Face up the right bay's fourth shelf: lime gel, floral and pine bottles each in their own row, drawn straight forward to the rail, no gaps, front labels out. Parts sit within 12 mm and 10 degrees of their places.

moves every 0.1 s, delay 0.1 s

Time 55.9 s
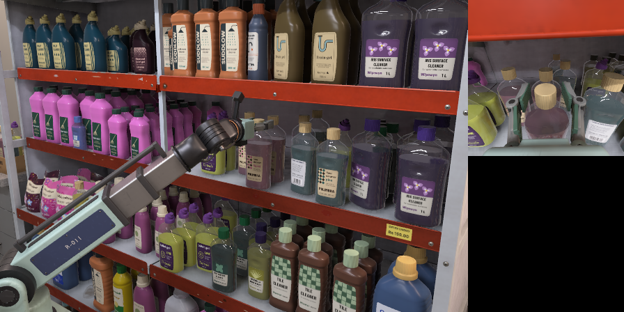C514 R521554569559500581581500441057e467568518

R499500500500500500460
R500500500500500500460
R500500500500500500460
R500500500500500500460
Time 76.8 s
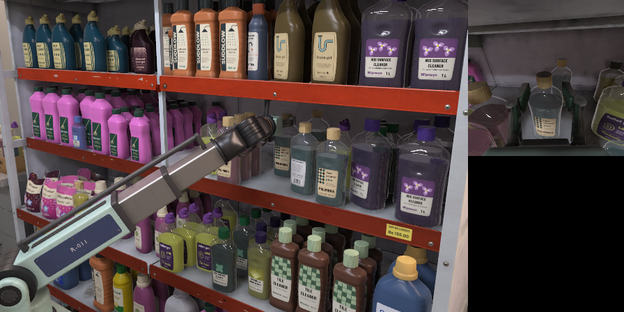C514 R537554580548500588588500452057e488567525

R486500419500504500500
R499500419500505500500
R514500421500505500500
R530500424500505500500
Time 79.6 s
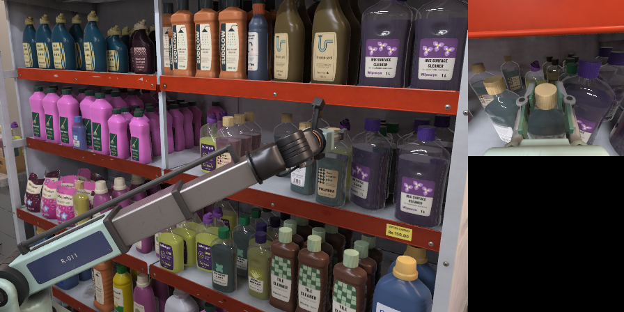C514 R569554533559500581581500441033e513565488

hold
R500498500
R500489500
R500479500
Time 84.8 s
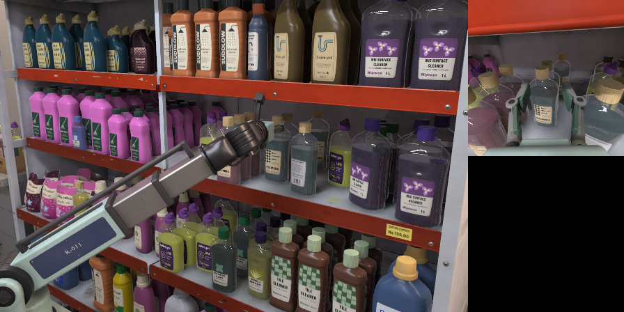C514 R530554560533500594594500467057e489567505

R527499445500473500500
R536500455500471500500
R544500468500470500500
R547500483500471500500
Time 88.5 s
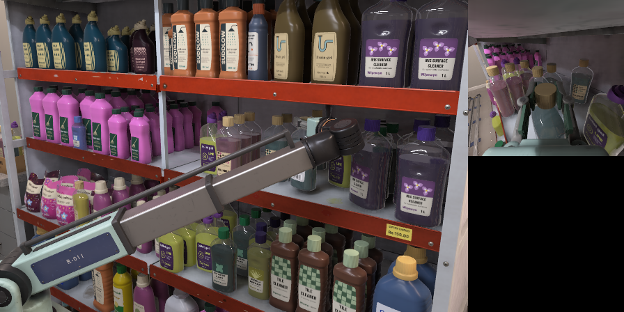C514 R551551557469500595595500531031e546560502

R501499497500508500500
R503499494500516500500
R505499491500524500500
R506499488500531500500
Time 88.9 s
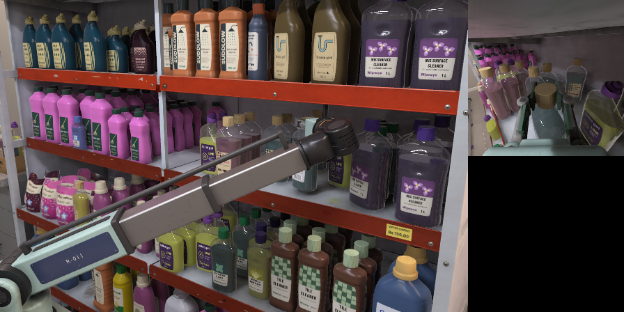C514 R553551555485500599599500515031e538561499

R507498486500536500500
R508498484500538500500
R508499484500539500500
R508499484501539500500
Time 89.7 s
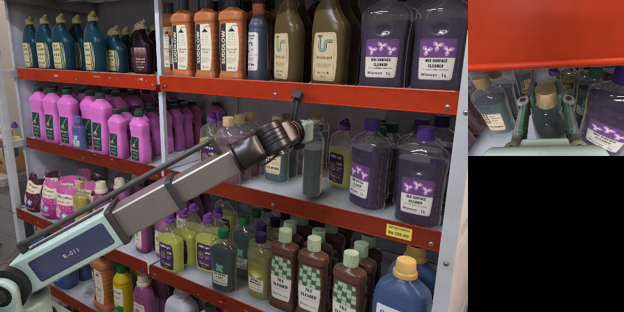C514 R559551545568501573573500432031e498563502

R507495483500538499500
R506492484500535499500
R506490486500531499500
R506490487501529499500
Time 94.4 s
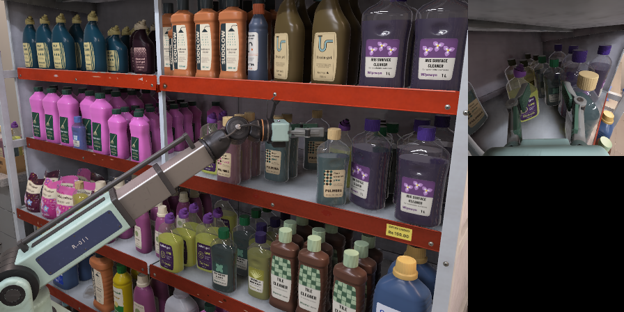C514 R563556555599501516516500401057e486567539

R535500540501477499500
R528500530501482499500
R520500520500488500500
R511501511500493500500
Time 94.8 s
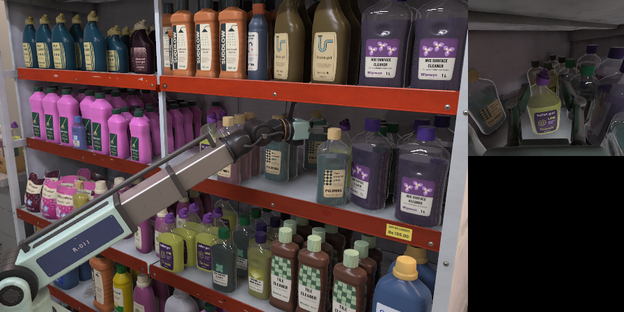C514 R573556566593500538538500407057e499567538

hold
hold
R501500500
hold
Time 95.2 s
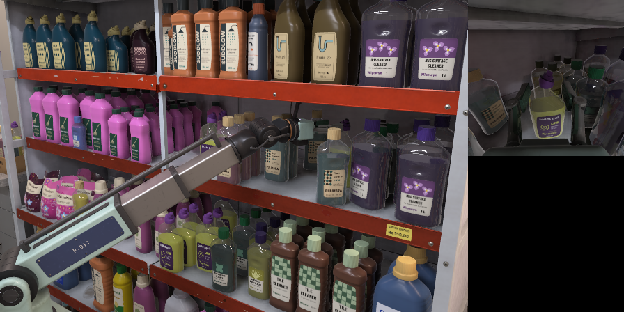C514 R574556568591500540540500409057e500567538

hold
hold
hold
R501501500
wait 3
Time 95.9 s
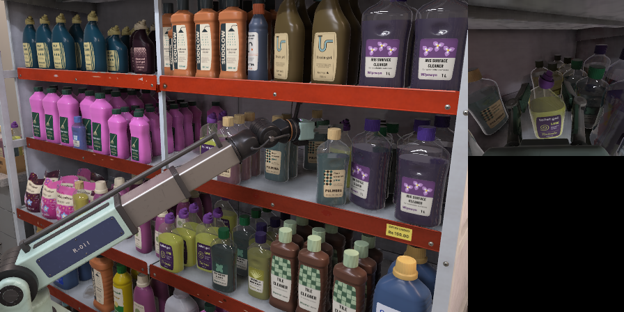C514 R574556568591500540540500409057e501567538

R507500504
R515500507
R525500511
R530499513
R527499512
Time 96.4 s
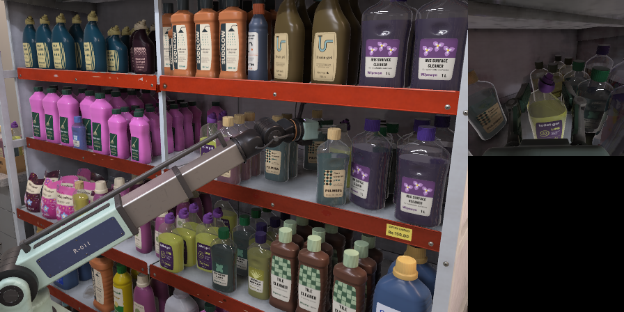C514 R580556570592500540540500408057e508567541

R521500510
R512501506
hold
hold
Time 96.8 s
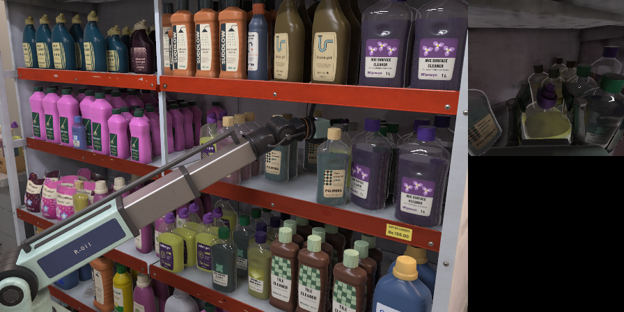C514 R587556573591500540540500409057e513567544

R500499500500500500460
R500500500500500500460
R500500500500500500460
R500500500500500500460
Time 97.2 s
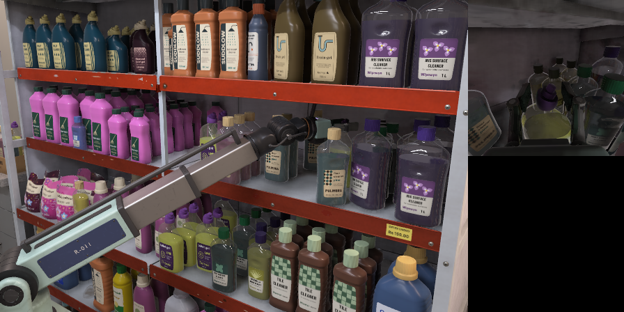C514 R587556574591500540540500409037e513567544

R500500500500500500462
hold
R500499500
R500492500
R500486500
R499485500
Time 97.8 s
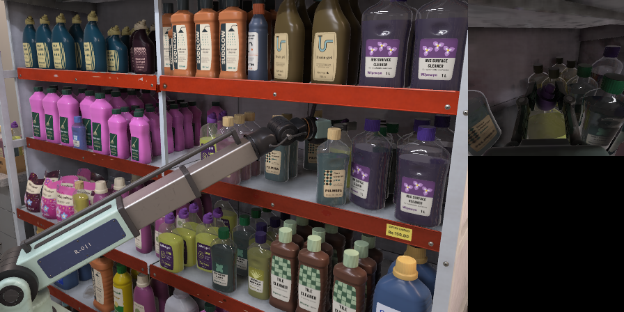C514 R587555574591500540540500409033e513565544

hold
R500496500
hold
hold
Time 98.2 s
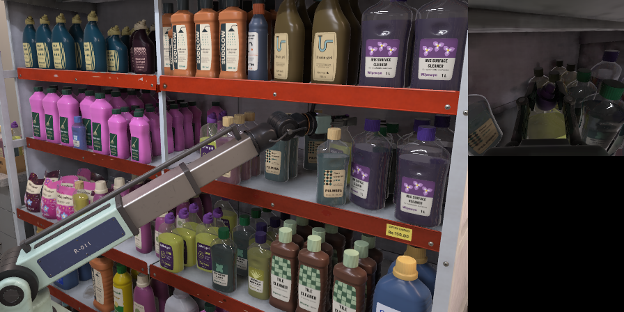C514 R587553574591500540540500409033e513563544

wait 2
R499498500
R498498500
hold
R499498499
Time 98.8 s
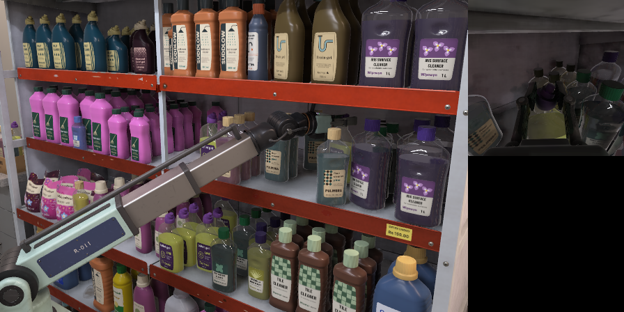C514 R587552574591500540540500409033e513563544

hold
hold
hold
R493499498500499500500
R484499495500498500500
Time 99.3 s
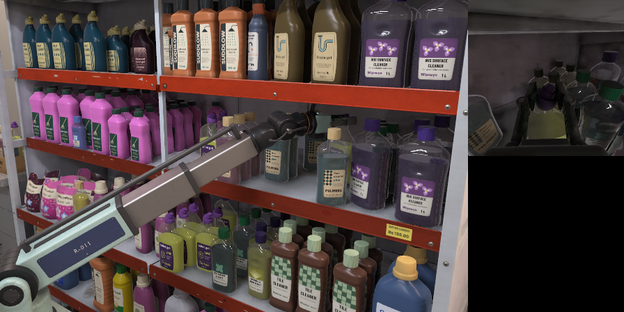C514 R587552573591500540540500409033e513563543

R467498489500495500500
R452498484500493500500
R438498479500491500500
R429498477500490500500
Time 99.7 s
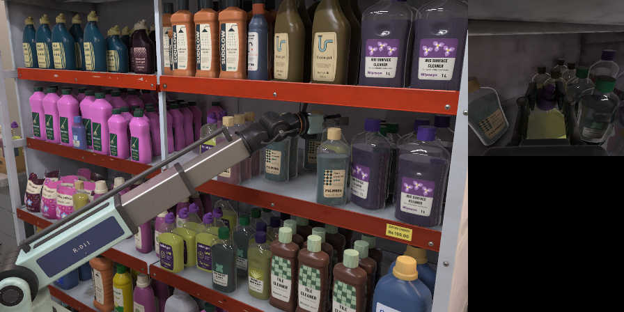C514 R575552570589500546546500411033e501564536

R425493477500489500500
R423489477500489500500
R423490478500489500500
R422494479500490499500
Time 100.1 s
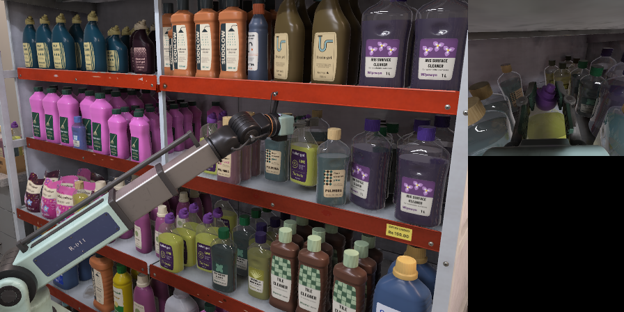C514 R549550561583501556556501417033e479563523

R421497482500490499500
R420498484500491500500
R419499490500492500500
R419499496500493500500
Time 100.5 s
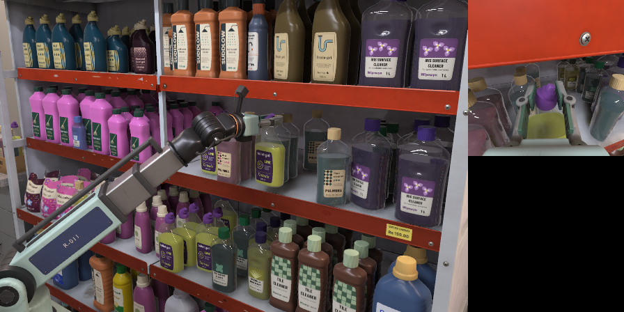C514 R522549555576500565565500424033e456564513

R420499509500494500500
R423499522500495500500
R427499535501496500500
R432499545501496500500
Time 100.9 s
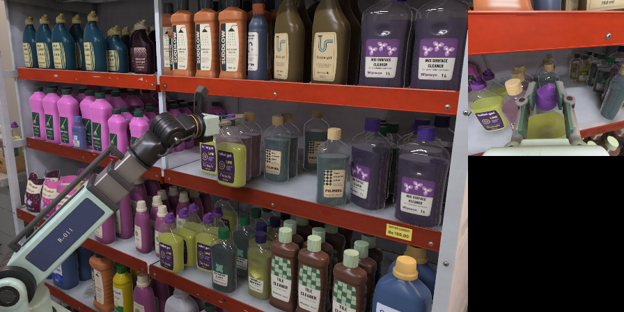C514 R494549559571501570570500429033e433567515

R441499551
R451498555500497500500
R468498555500497500500
R484498554
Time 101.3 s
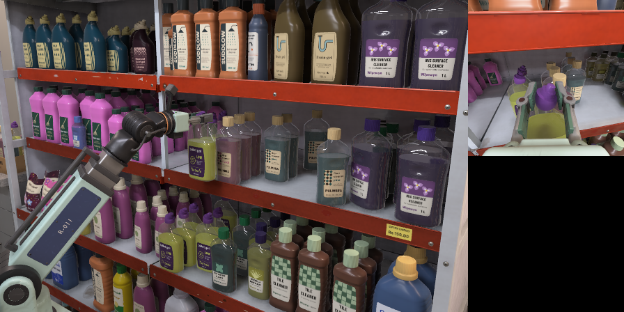C514 R474549576569500572572500431033e419568529

R499499548500498500500
R508499541
R510500530
R508502519
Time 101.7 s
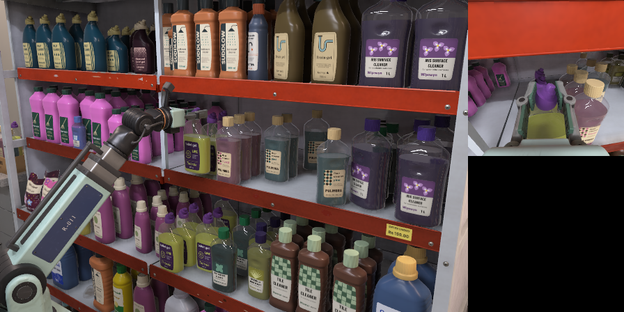C514 R473549592568500573573500432033e421567541

R505509510
R502514504
R501516501
R500514500
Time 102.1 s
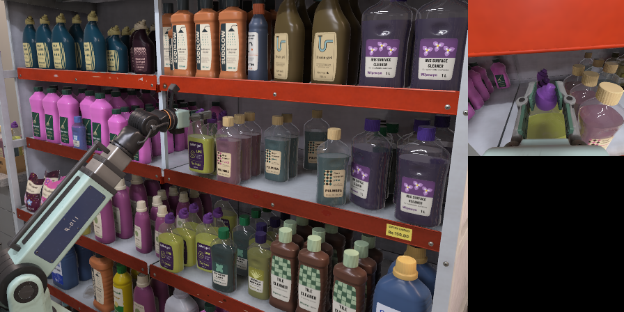C514 R475553596568500574574500432033e422570543

R499508499
hold
hold
hold
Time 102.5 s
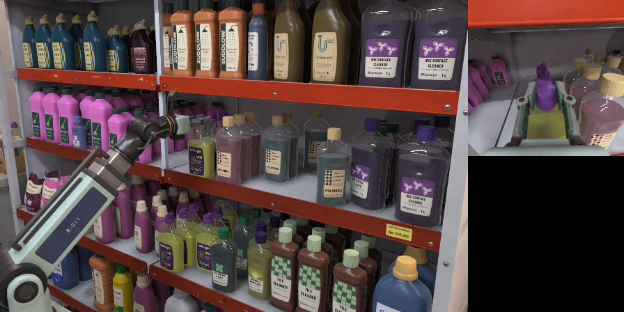C514 R475556596568500574574500432033e422572543

R500500500500500500524
hold
R500499500
hold
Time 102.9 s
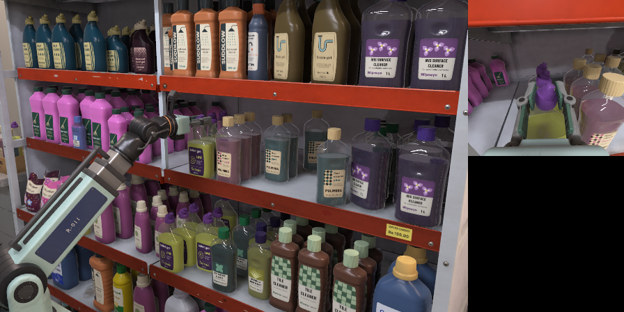C514 R475556596568500574574500432047e422572543

hold
hold
hold
hold
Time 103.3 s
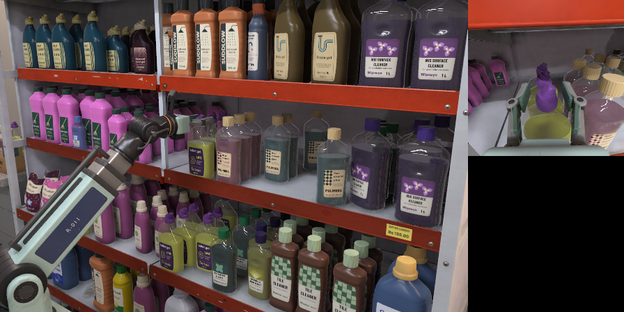C514 R475556596568500574574500432057e422572543

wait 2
R499500499
R496500495500499500500
R491500488500498500500
R484500477500496500500
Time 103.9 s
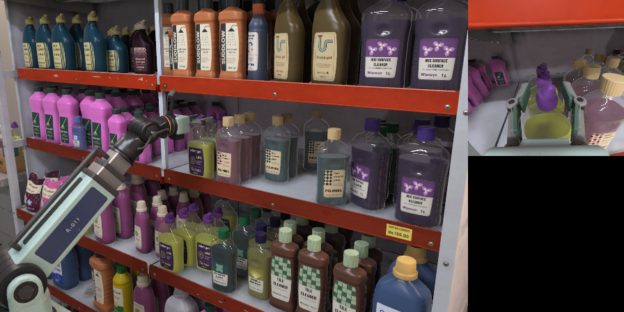C514 R474556595567500574574500433057e421572541

R480499467500495499500
R486499460500494499500
R499499457500494500500
R520499456500494500500
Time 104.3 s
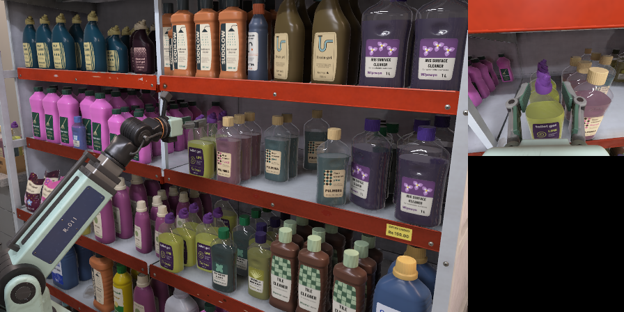C514 R469556584563500578578500437057e418573528

R538499455500494500500
R555499457500494500500
R565499461500495500500
R572498469500496500500
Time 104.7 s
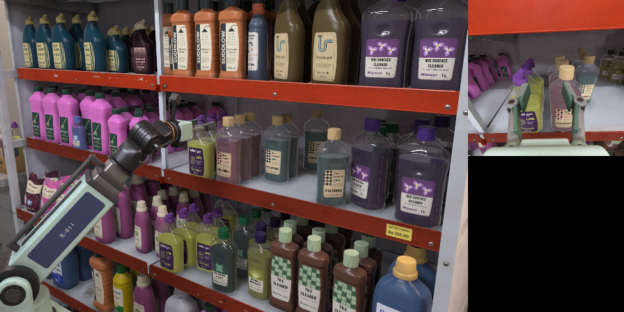C514 R482556569557500582582500443057e435572515

R575499477500497500500
R578499488500497500500
R580499497
R580499505
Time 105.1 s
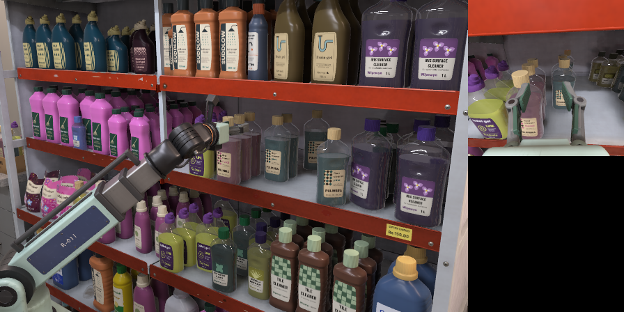C514 R508555561553500585585500447057e462569510

R579500512500500500500
R578500518
R576500525500499500500
R571499535
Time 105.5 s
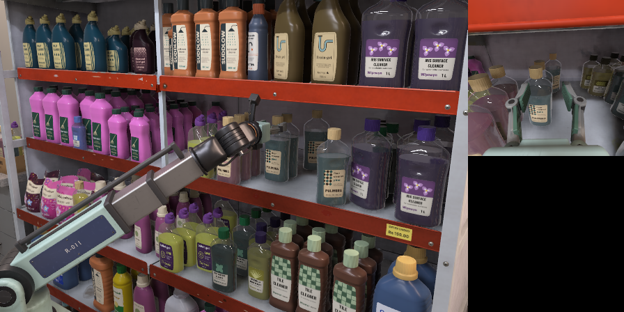C514 R536555566552500585585500448057e489567515

R566499544500498500500
R559500552500498500500
R552500558500496500500
R541500560500494500500
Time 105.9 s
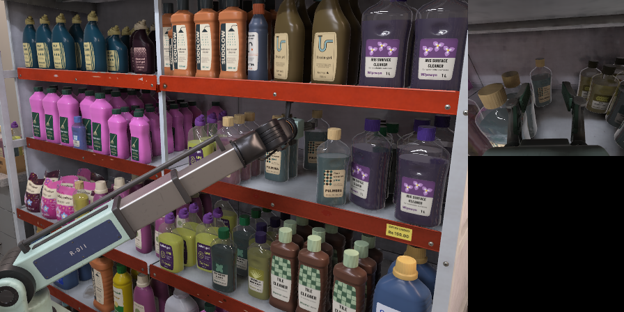C514 R559555581550500587587500450057e511566529

R530499559500491500500
R517499550500488500500
R507499540500485500500
R500499527500486500500
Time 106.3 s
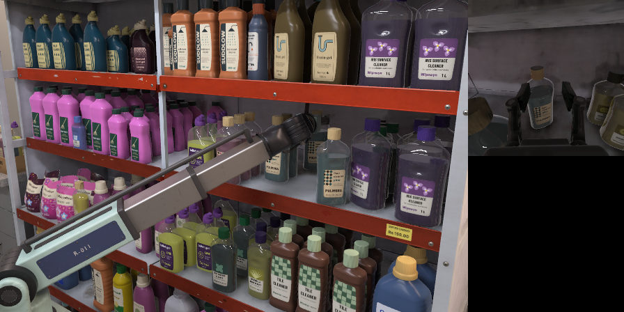C514 R569555601539500592592500461057e526565543

R498499517500489500500
hold
hold
hold
